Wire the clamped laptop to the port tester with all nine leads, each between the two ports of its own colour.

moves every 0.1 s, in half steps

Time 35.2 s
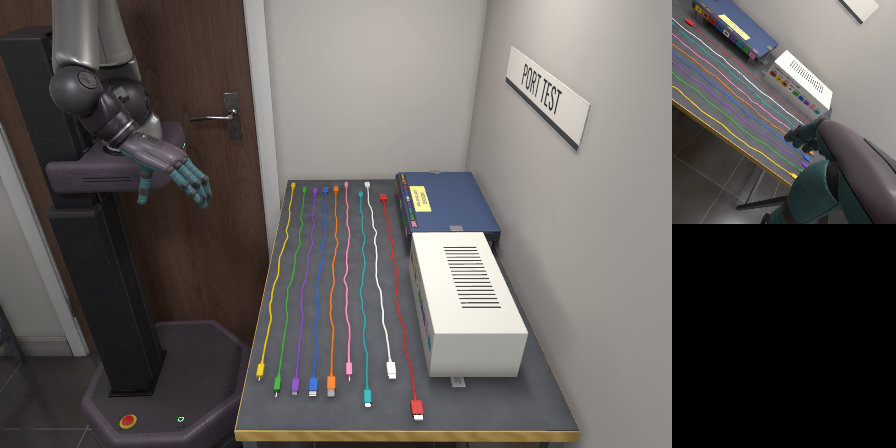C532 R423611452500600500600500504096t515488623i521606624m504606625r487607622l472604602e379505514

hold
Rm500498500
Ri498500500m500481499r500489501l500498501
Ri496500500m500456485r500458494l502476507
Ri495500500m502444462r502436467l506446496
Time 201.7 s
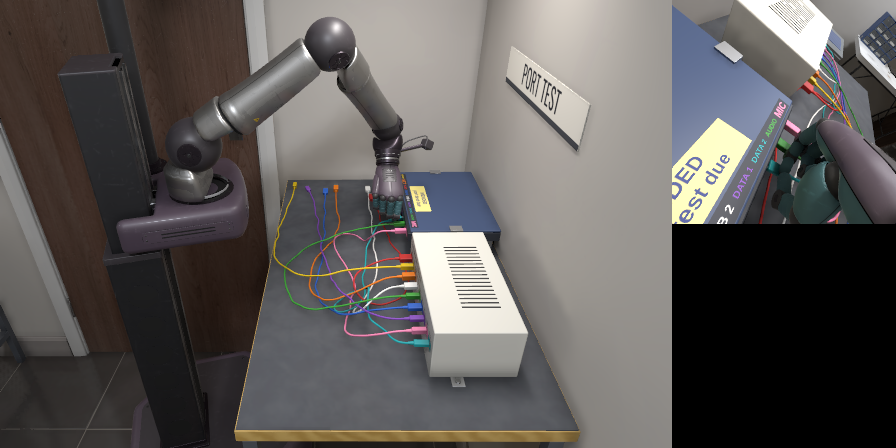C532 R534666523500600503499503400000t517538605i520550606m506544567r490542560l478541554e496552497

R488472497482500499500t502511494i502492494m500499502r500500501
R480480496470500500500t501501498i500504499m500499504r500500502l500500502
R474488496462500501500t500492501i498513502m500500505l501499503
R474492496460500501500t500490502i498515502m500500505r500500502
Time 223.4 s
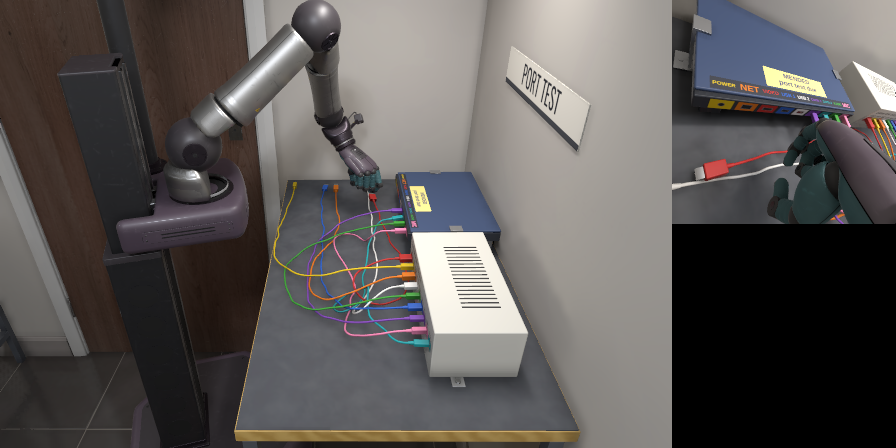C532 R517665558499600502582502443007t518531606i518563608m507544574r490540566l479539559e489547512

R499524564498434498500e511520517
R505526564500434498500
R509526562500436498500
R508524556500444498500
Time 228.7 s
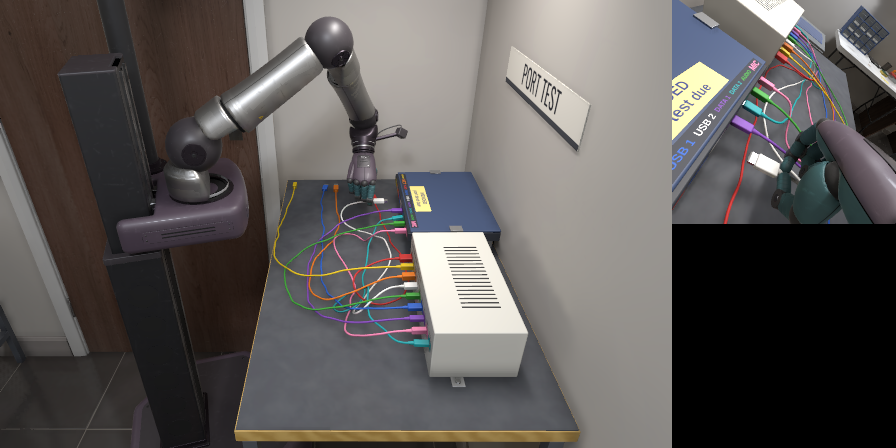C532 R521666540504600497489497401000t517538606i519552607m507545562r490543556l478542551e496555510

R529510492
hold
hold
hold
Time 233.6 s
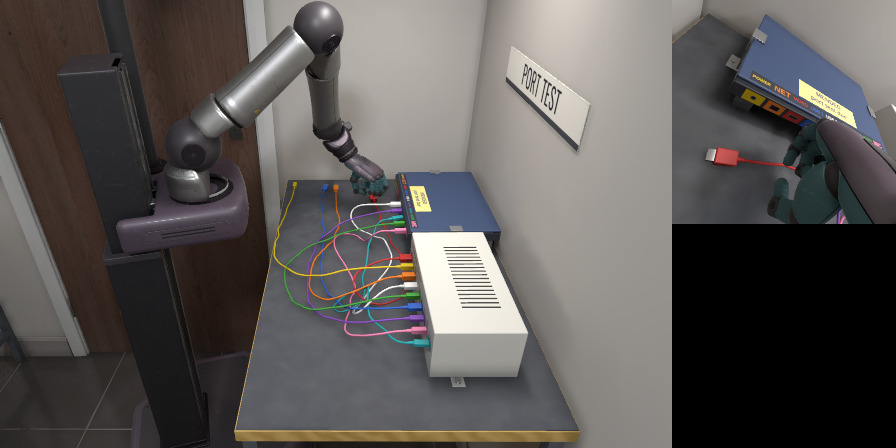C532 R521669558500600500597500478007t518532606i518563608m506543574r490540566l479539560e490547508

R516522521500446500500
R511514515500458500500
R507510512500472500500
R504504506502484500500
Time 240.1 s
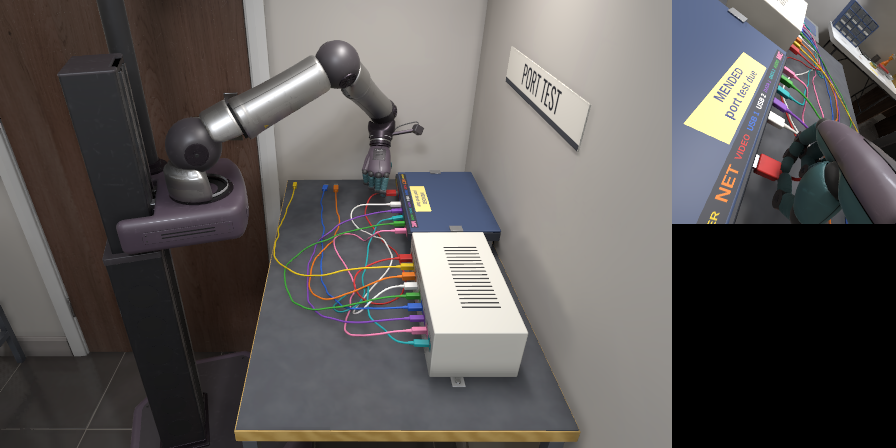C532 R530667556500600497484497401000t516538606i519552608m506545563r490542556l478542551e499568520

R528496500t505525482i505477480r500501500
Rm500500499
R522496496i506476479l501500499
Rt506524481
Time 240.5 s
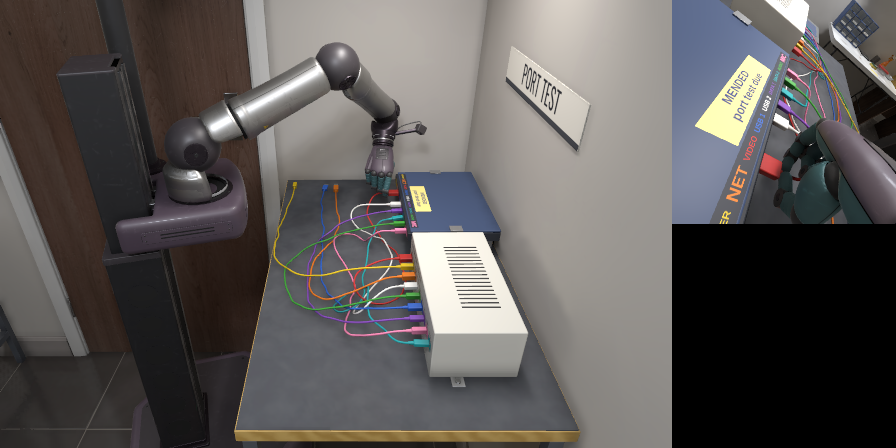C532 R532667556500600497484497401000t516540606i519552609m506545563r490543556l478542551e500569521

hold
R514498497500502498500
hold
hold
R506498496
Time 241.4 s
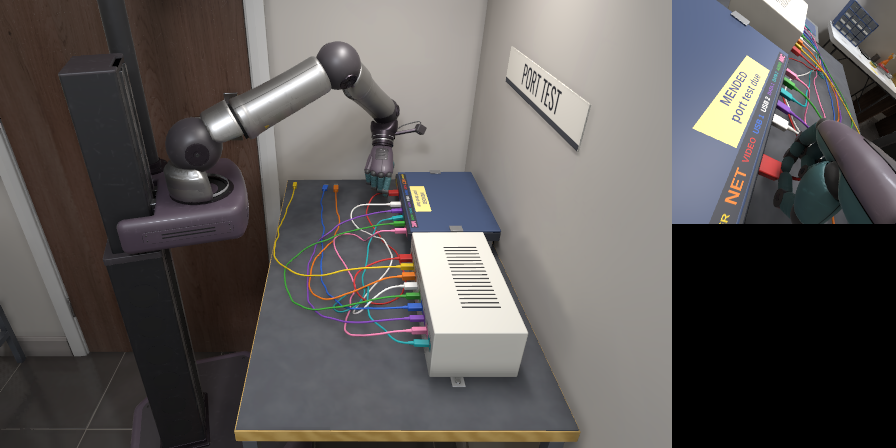C532 R532667556500600497483497401000t516539606i519553608m506544565r490542558l478541552e500568520

Rt502491501i499511499r500498507l501499505
Rt502490502i498511501m500500505l500499503
R500494498t502492502i499505501r500499503l500500502
R492480499500498500500i500500501m500500502
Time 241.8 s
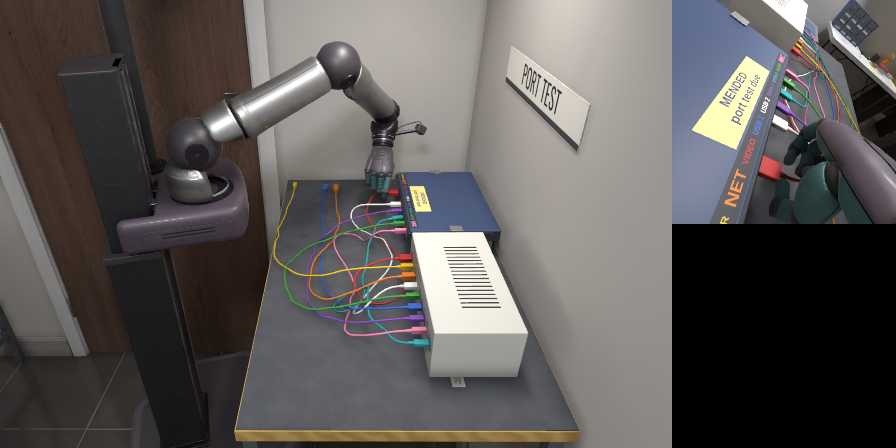C532 R532667556501600496483497401009t517530607i518564608m506543573r490540565l478539557e499568520

R482464499500494500500t502497500i500498500
R470464504500482500500t501501500l500500502
R465474511500466500500t500503499
R459488519500452500500
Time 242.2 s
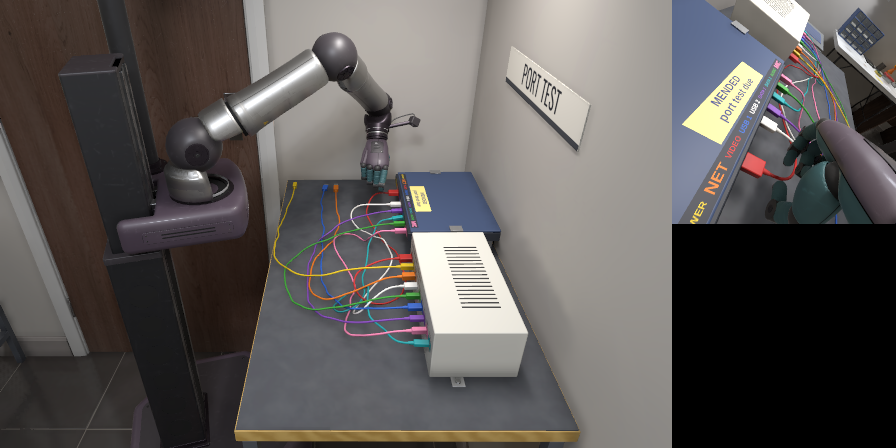C532 R529662556501600496490497401010t518528607i518563608m506543574r490540566l478539559e497563519

R458496523502442500500t499503499
R456500525502436500500l501500500
R456502523502434502500
R456504523500434502500
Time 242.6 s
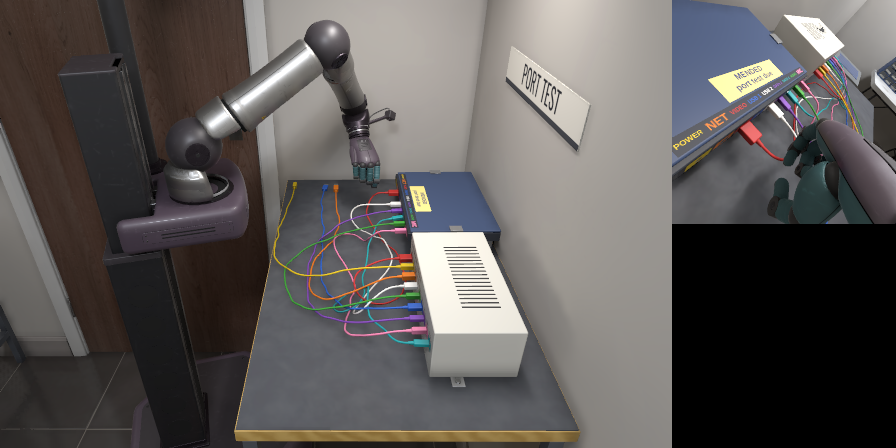C532 R521662561502600498529497404006t518532606i518563608m506543574r490540566l479539560e493557520

R456506523500434500500
R456510525502434500500
R456512525502434500500
R456514525502434502500
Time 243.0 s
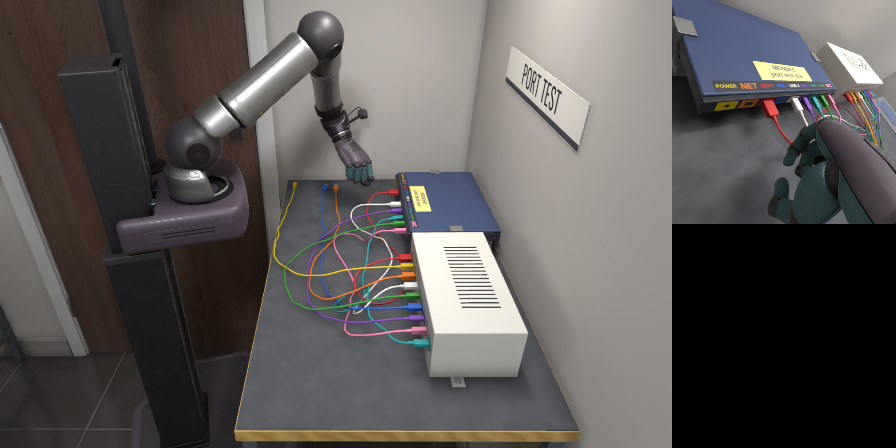C532 R514663566502600499561498421006t518532606i518563608m506543574r490540566l479539560e490553521

R456516525500434502500
R456520525500434502500
R456522525500434502500
R456524523500434502500
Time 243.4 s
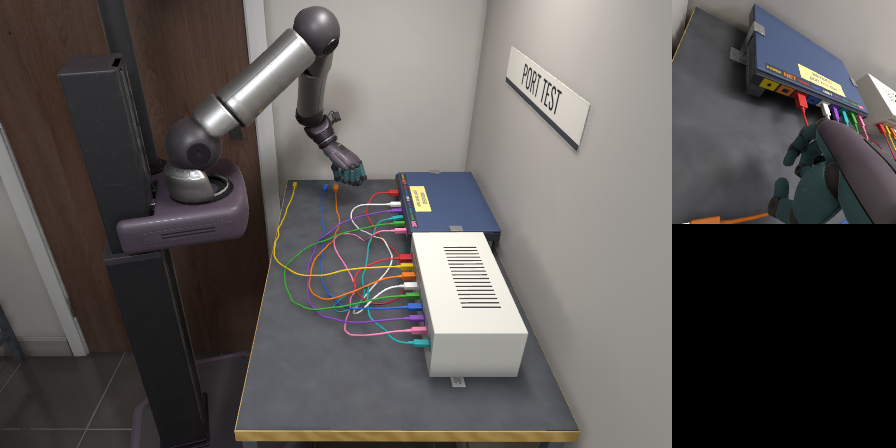C532 R506667571501600499589499455006t518532606i518563608m506543574r490540566l479539560e488551522

R458524523502438502500
R464520521502444500500
R469516516502454500500e504506500
R477512512500466500500
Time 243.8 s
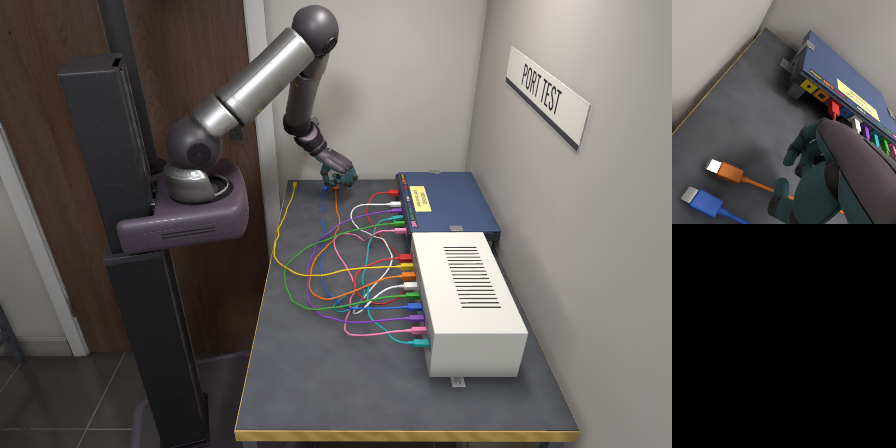C532 R499671575501600500599499489006t518532606i518563608m506543574r490540566l479539560e488551523

R483508507500476500500
R490504505500486500500
hold
R498500498
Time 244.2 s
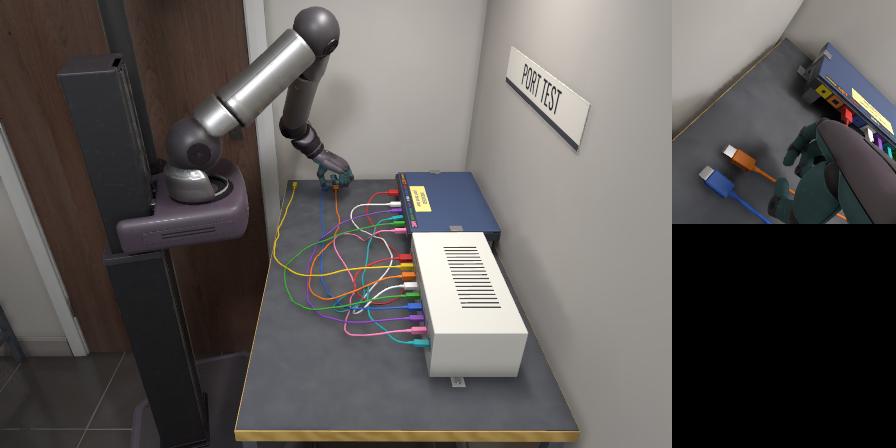C532 R497672577500600500600500500006t518532606i518563608m506543574r490540566l479539560e488552523

hold
hold
R499514512
R500530526t500504500i501495500
R498542530
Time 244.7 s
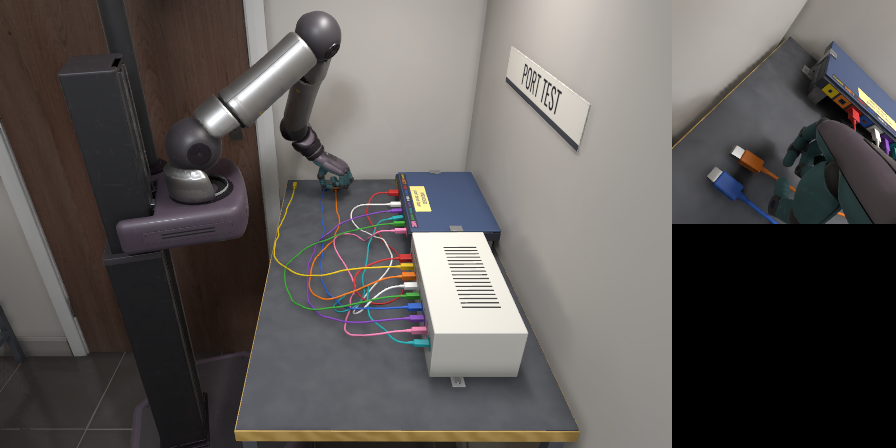C532 R497676580500600500600500500004t518533606i518561608m506543574r490540566l479539560e489554525

R498540524i501495500
R499526510t500502500i500495500
R498512502i500495500
Rt500502500i500495500
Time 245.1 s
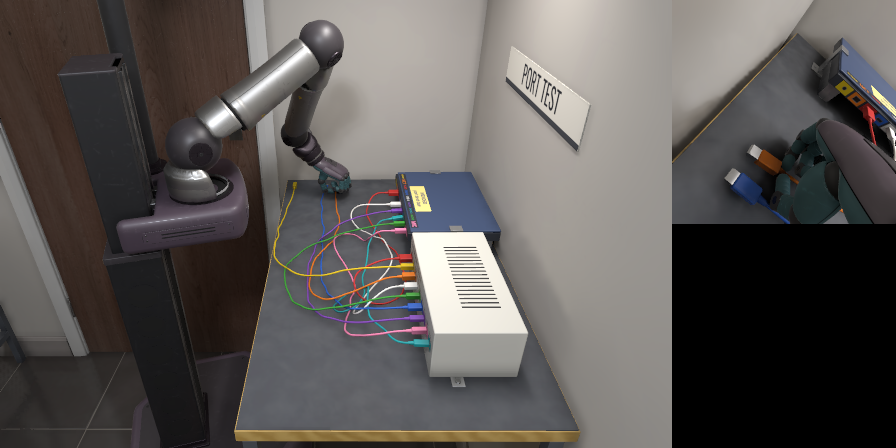C532 R497680582500600500600500500000t518536606i519555608m506543574r490540566l479539560e491559529

R498498498502500502500t500498500i500499499
Rt500503498i501495497m500500498r500500499l500500499
Rt501508495i502491494m500500497r500500497l500500497
Rt501511494i502489494m500500497
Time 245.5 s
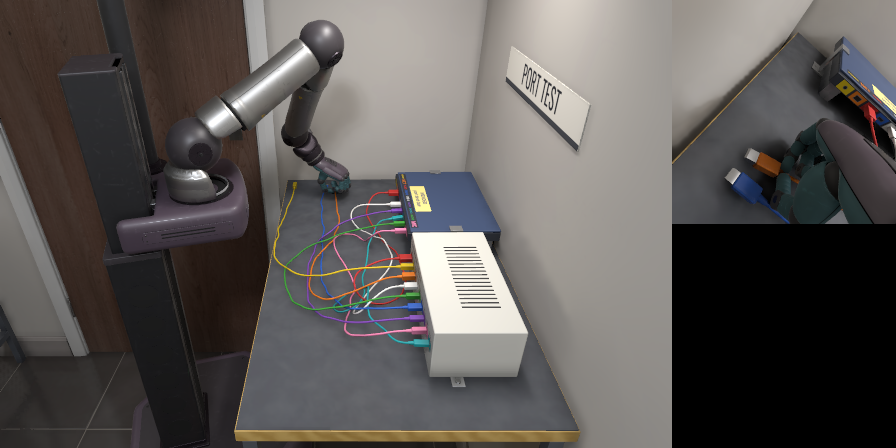C532 R497680582499600501600501500000t518537605i519552607m507543572r490540564l479539558e491559529

Rt501510495m500500497r500500497
Rm500500497r500500497l501501498
Rt501510495m500500497l501501498
Rm500500497r500500497l501501498
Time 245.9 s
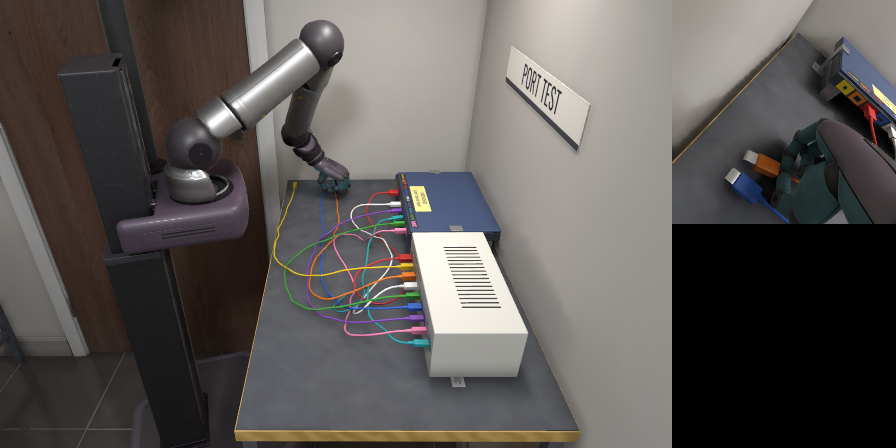C532 R497680582499600501600501500000t518538605i520552607m507543569r490540561l479540555e491559529

R500496498i501490494m500500497r500501497l500500498
R500484498t501510495m500500497l500500498
R500468496500502500500
R503456490500512500500t501511495m500500497r500501498l500501498
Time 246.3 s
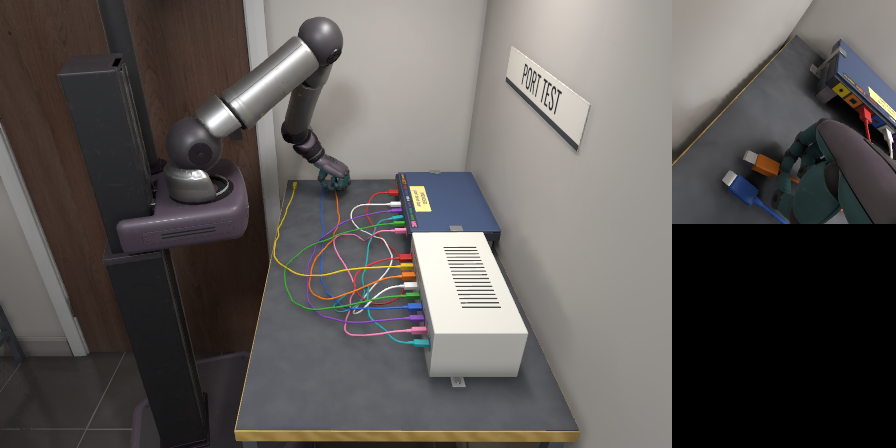C532 R497677582499600500600501499000t518538606i519552607m507543565r490541558l479540553e490557528

R509450481500526498500
R516454471500542498500
R521458460502556498500m500501499r500501499l500501499
R525464454502564498500
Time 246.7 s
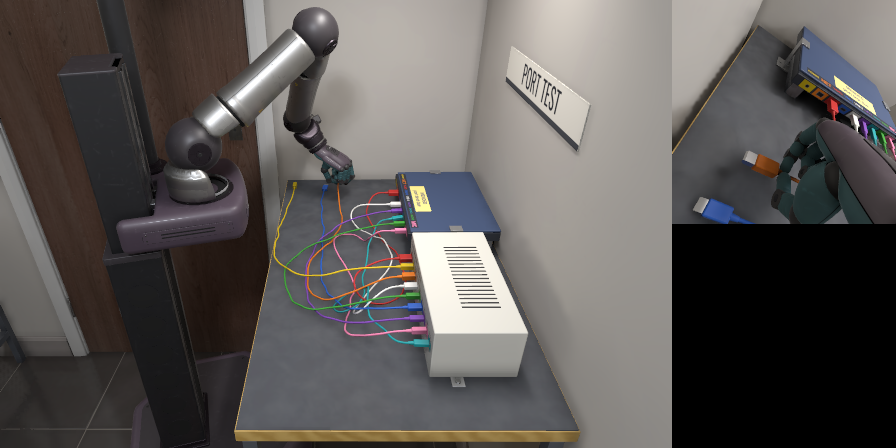C532 R500669577501600501596499473000t517538606i519552608m507544563r490542557l478542552e488552525

R524466452502568498500
R525468456500568498500m500501500r499501499
R525472460500568498500e507502489
R527476464500568498500e512510493
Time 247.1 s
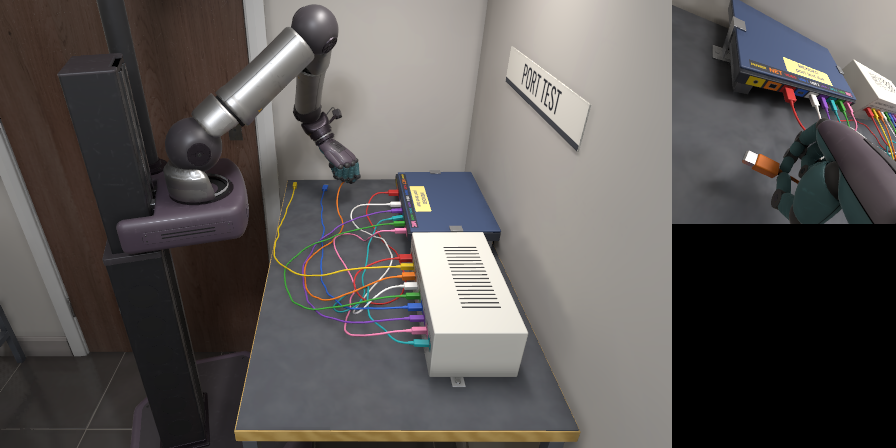C532 R505664569503600501577499437000t517538606i519552608m507545563r490543556l478542551e488551523

R528484468500568498500
R526490474500570498500
R527496480498570498500
R527500486498568496500
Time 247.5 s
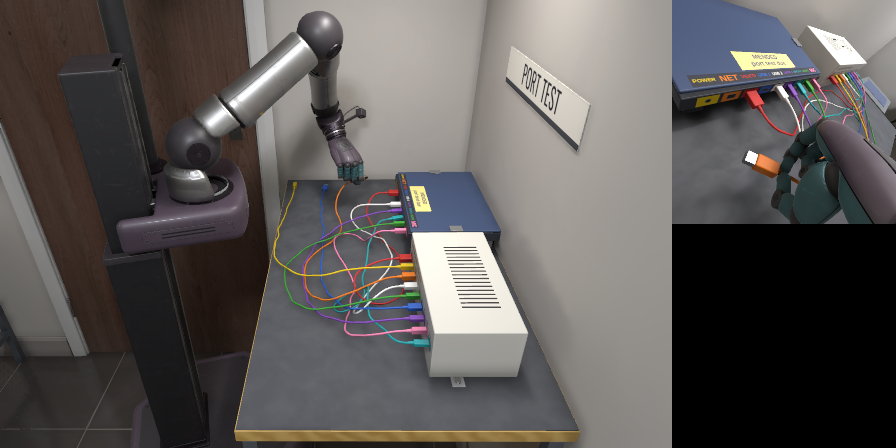C532 R510663565504600499544498410000t517538606i519552608m507545563r490543556l478542551e490554523

R527504492498568496500
R528508494498568496500
R528510494498566498500
R534512495500558498500
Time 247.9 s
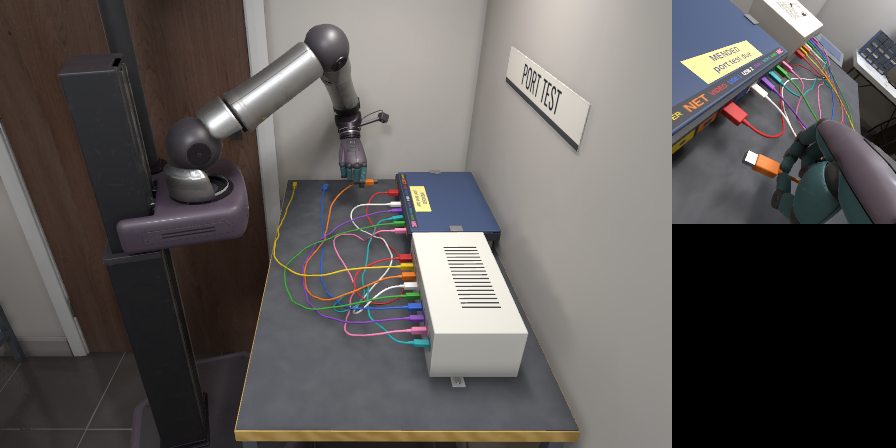C532 R515664564505600496505496400000t517538606i519552608m507545563r490543556l478542551e493560525

R542514495500548498500
R546516494500530500500
R544516497500516500500
R530510498
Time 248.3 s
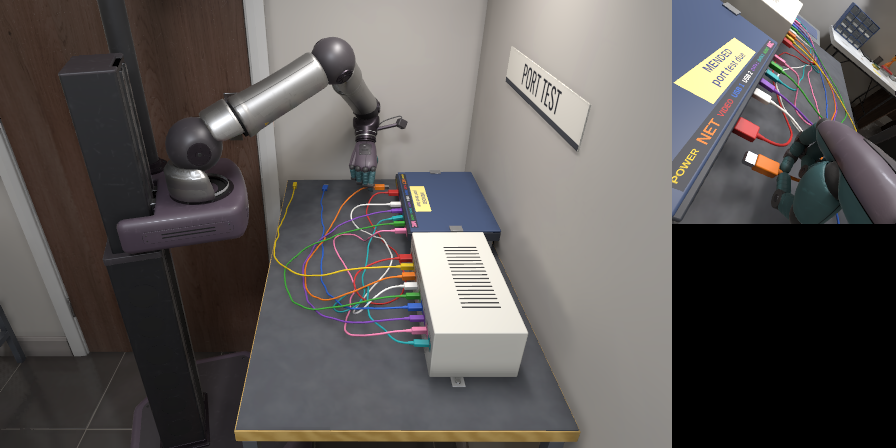C532 R522667564504600495487495401000t517538606i519552608m507545563r490543556l478542551e497567526

R516504497
hold
hold
hold
R506496500498500500500
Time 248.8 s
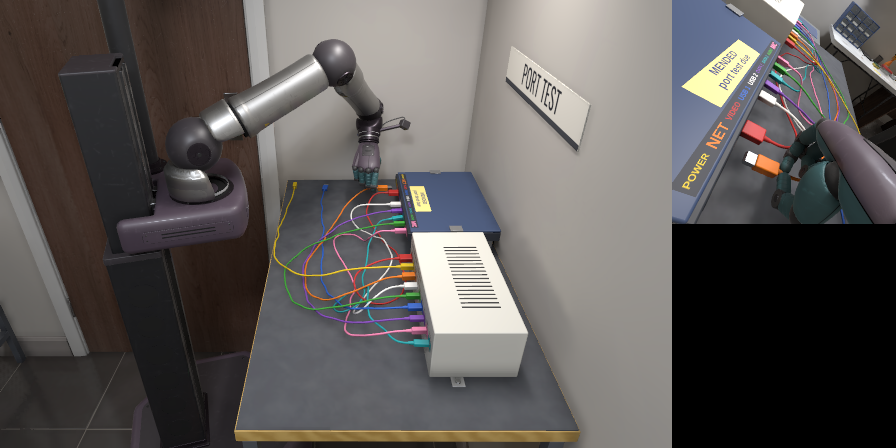C532 R524668564504600495487496401000t517538606i519552608m507545563r490543556l478542551e497568526

R514496499496502500500
R518496499
R516498499498500500500
R514498499
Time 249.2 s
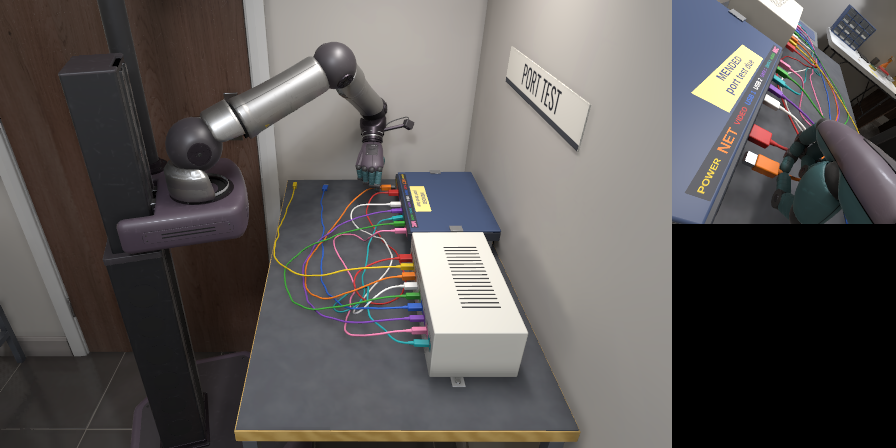C532 R527667564504600493486494401000t517538606i519552608m507545563r490543556l478542551e497570527

R512498497
hold
hold
R500498498
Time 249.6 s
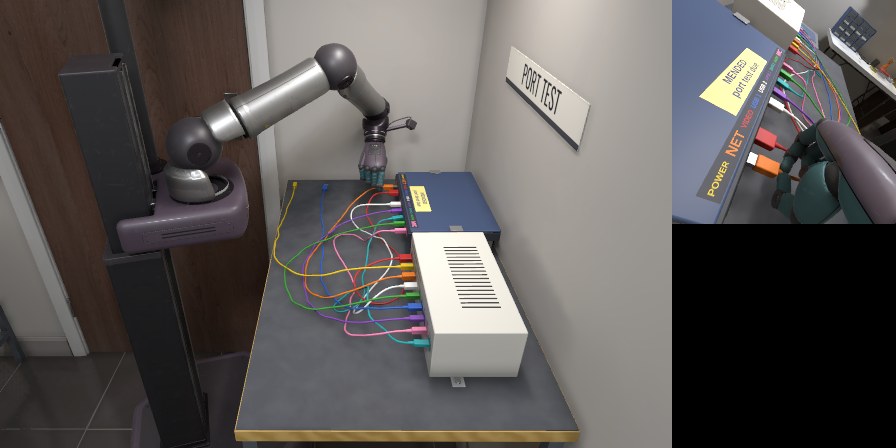C532 R529667564504600493486493401000t517538606i519552608m507545563r490543556l478542551e498571528

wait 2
R504498500t503517489i504484488m500500501r500500501
R510498501t504524483i505478482
R516498501t504525482i505478481
R522498498r500501499
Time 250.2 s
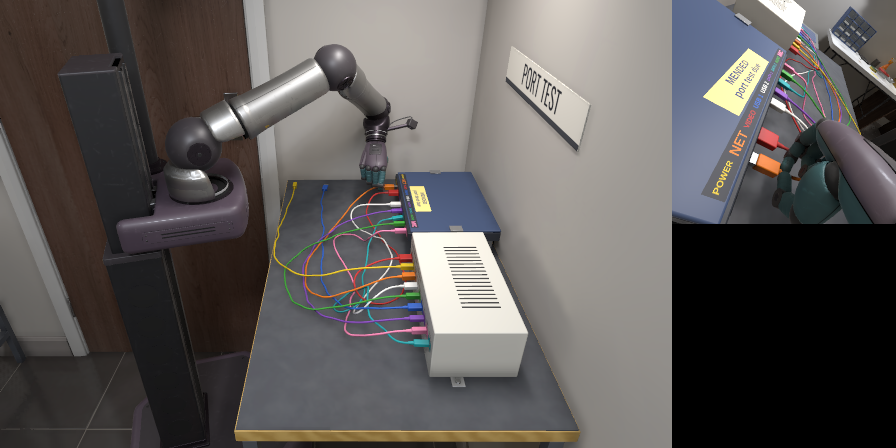C532 R530667564504600493486493401000t517539606i519552608m507545564r490542557l478542551e498572528

R524498498i506477480m500500499
R526496496
R524496496t505524482
hold
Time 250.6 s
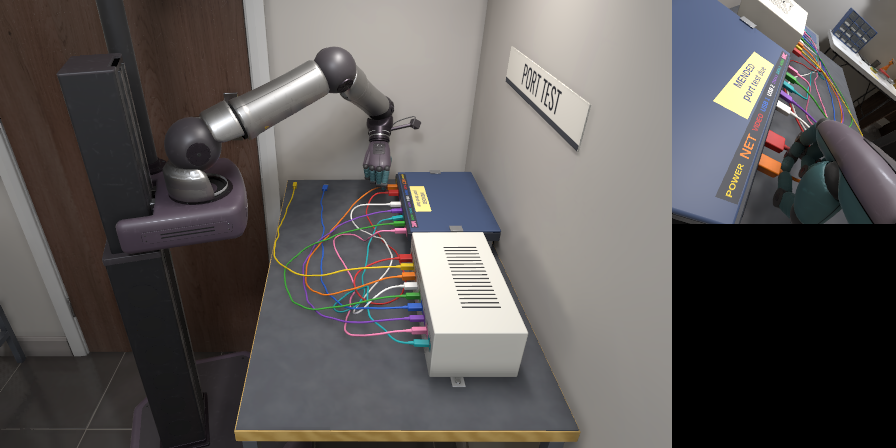C532 R532667564503600493487493401000t516540606i519552608m507545563r490543556l478542551e498573528

hold
hold
R504498496
R496498494
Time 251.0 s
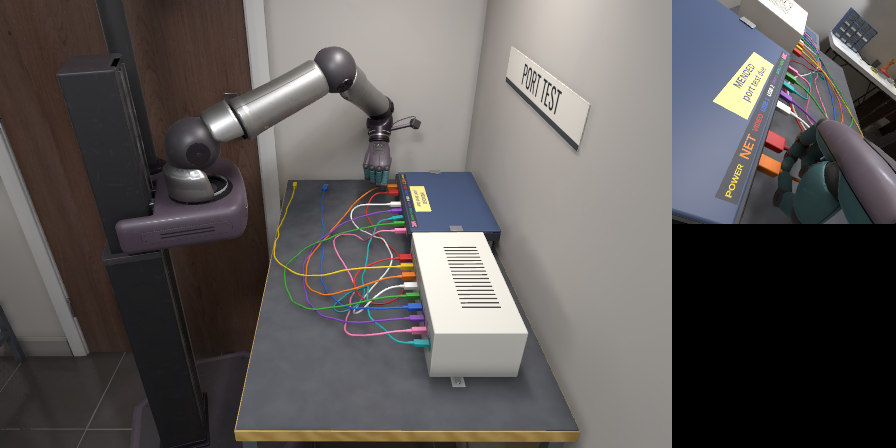C532 R532667564504600493487493401000t516540606i519552608m507545563r490543556l478542551e498573528

Rt504518488i504483486m500500502r500499502l501499501
R500498496t502504497i501498495m500499504r500499504l501498505
Rt501493500i499509499m500499509r500496507
Rt501491501i498511499m500499506r500498507
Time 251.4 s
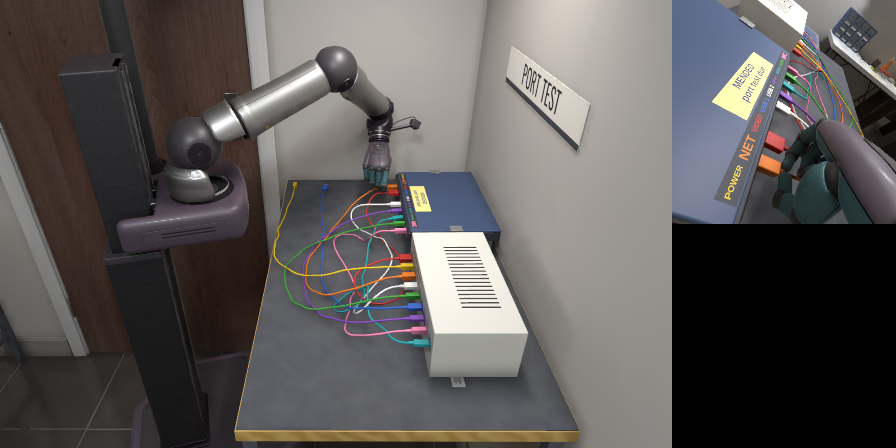C532 R532667564504600493486493401000t517537605i519556607m507544569r490540561l479540555e498572528

Rt501490502i498511501r500499505
R496494496i499506501m500500502r500501503l500500502
R488478497t500499500r500500502
R478462500500494500500i500499500m500500504
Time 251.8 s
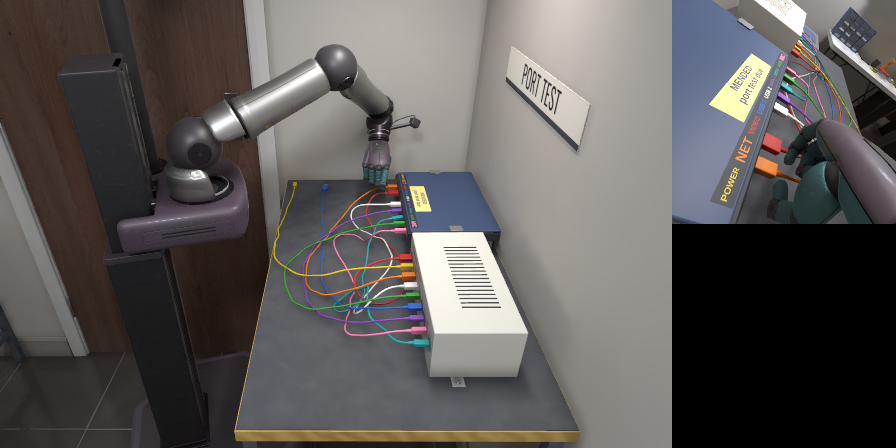C532 R531665564504600493486493401009t517530607i518564608m507544572r490540566l478540558e498571528

R466462505500480500500t500502499l500500501
R455476510502464500500i500498500
R445490514502448500500t500501500i500499500
R441498519504438500500l500499501
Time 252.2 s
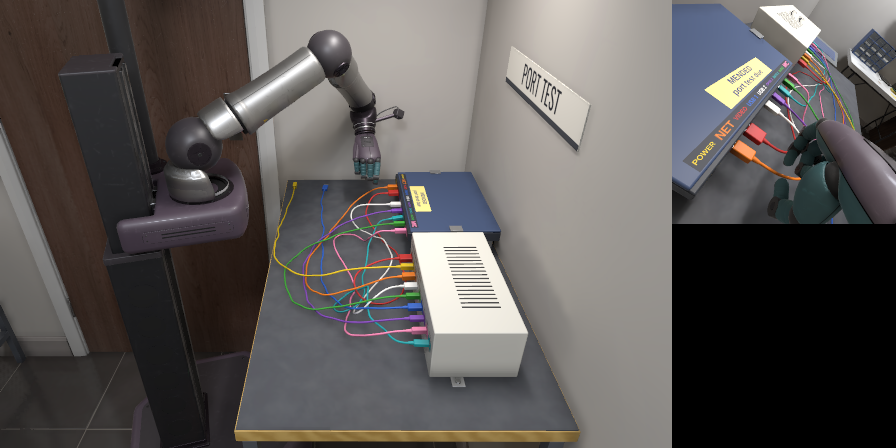C532 R523661566506600495509494401007t517531606i518563608m507544574r490540566l478540558e495564526

R437502519504432500500
R435502521504430500500
R435506519502430500500l501500501
R435508521502430500500
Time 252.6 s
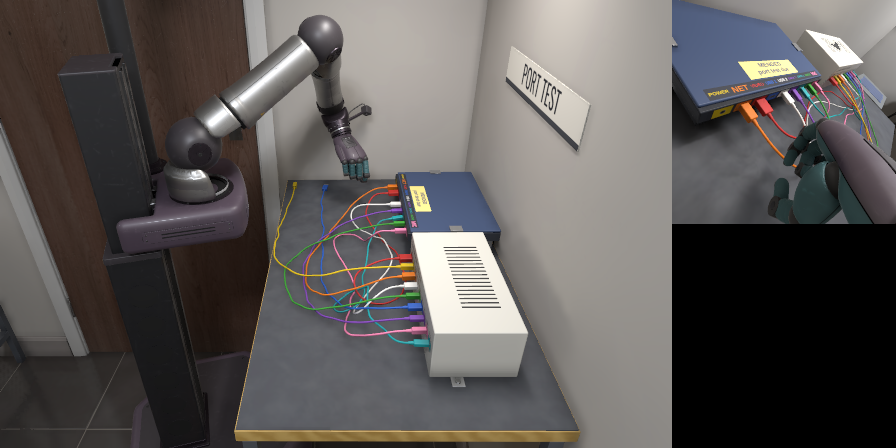C532 R512662570507600499549496413007t517532606i518563608m507544574r490540566l478539559e490556526

R437512519504430502500
R437516521504430502500
R437520519504432502500
R435524521502432502500
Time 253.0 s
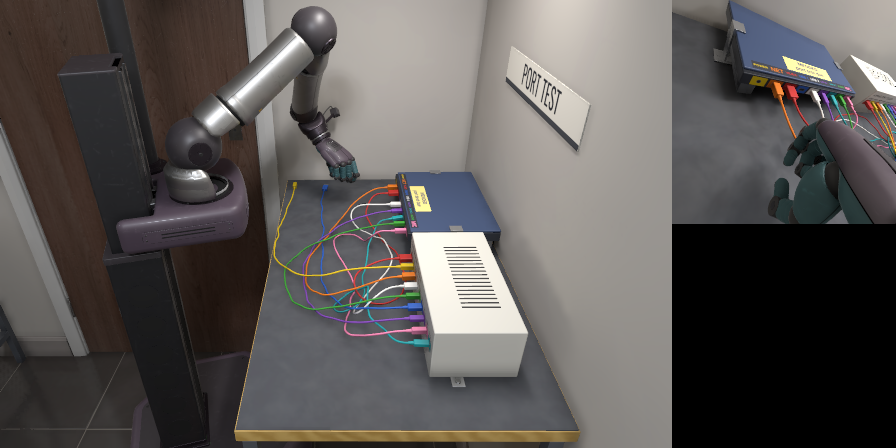C532 R502666574506600504581498441007t517532606i518563608m507544574r490540566l479539560e487552526

R437526521502432502500
R439526521502434502500
R445522516502440502500
R453518514502448502500
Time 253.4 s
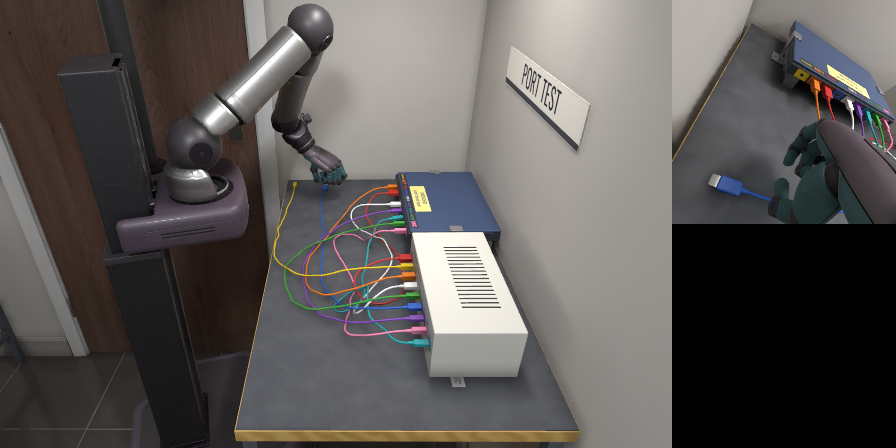C532 R491670578502600506597499476007t517532606i518563608m507544574r490540566l479539560e485551528

R467514511502462502500
R476510506500474502500
hold
hold
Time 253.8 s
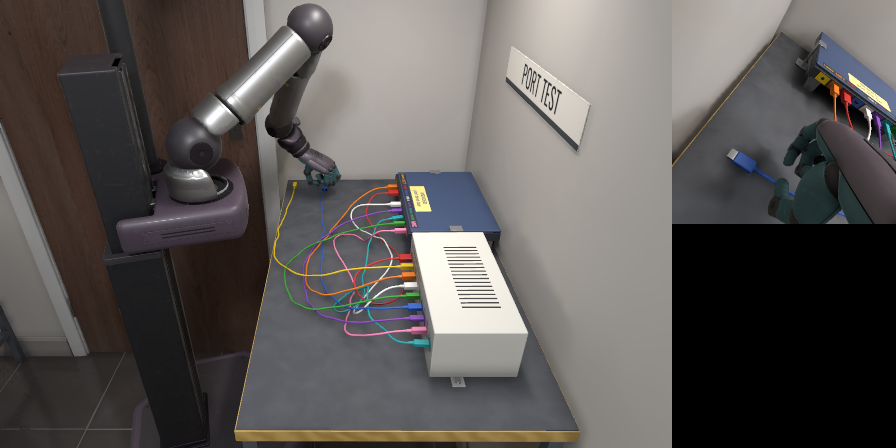C532 R488672580500600507600500491007t517532606i518563608m507544574r490540566l479539560e485551529

hold
hold
R501510508502500500500
R501520518
R502532524
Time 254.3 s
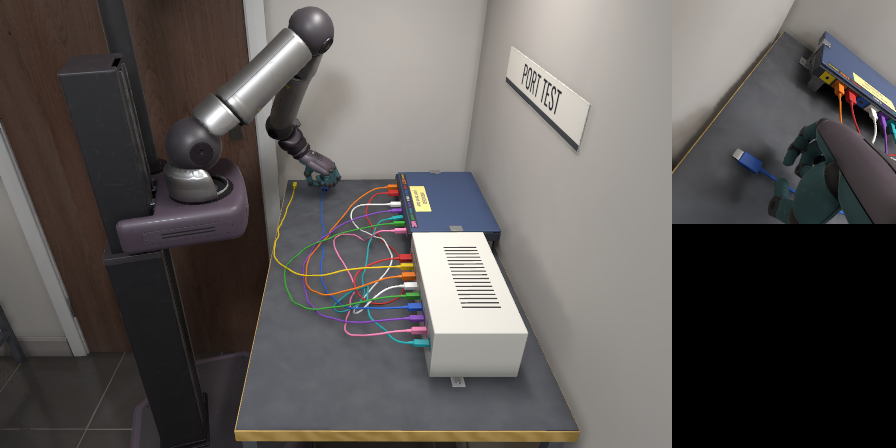C532 R488675582500600507600500491007t517532606i518563608m507544574r490540566l479539560e485553530

R502536524t500505500i500495500
R501534518
R501528510t500504500i501495500
Ri501495500
